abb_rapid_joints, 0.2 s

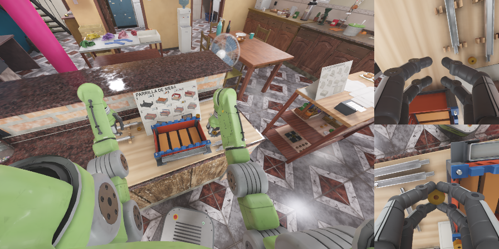R joints -16 2 78 33 121 147 26, 540 -69 1090, 1 0 -100, -36 93 -1, 0, tips 19 -8 146, 18 7 145, -18 6 145, -18 -7 146. L joints 36 -5 87 35 67 -156 -135, 443 463 1112, 0 0 -100, 97 24 0, 13, tips 19 15 146, 18 -15 146, -18 -15 147, -18 15 146. Torso joints 834. Base. Camera 109 15 1675, 62 11 -78, 17 -99 0
T_ROB_R: MoveAbsJ [-15.7,1.6,78.3,32.8,120.6,146.7,25.5], vmax, fine, tool0;
T_ROB_R: g_MoveTo 0.0;
T_ROB_R: Set_thumb [18.8,-7.8,145.6];
T_ROB_R: Set_index [18.4,7.3,145.2];
T_ROB_R: Set_middle [-18.4,6.1,145.5];
T_ROB_R: Set_ring [-18.4,-7.4,145.5];
T_ROB_L: MoveAbsJ [36.3,-5.1,86.5,34.6,67.2,-156.3,-135.1], vmax, fine, tool0;
T_ROB_L: g_MoveTo 13.4;
T_ROB_L: Set_thumb [18.5,14.8,146.2];
T_ROB_L: Set_index [18.4,-14.7,146.3];
T_ROB_L: Set_middle [-18.4,-14.8,146.5];
T_ROB_L: Set_ring [-18.4,15.2,146.3];
Set_torso [834.0];
Set_base [0.0,0.0,0.0];

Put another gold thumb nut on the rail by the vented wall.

T_ROB_R: MoveAbsJ [-18.2,-4.5,88.1,29.4,119.2,148.5,10.6], vmax, fine, tool0;
T_ROB_R: Set_thumb [18.3,-3.1,143.5];
T_ROB_R: Set_index [18.4,-0.3,141.6];
T_ROB_R: Set_middle [-18.4,-1.2,141.7];
T_ROB_R: Set_ring [-18.4,1.0,141.7];
T_ROB_L: MoveAbsJ [36.2,-5.1,86.5,34.7,67.2,-156.3,-135.1], vmax, fine, tool0;
T_ROB_L: g_MoveTo 13.1;
T_ROB_L: Set_thumb [18.5,14.9,146.2];
T_ROB_L: Set_index [18.4,-14.3,147.0];
T_ROB_L: Set_middle [-18.4,-14.3,146.9];
T_ROB_L: Set_ring [-18.4,15.3,146.3];
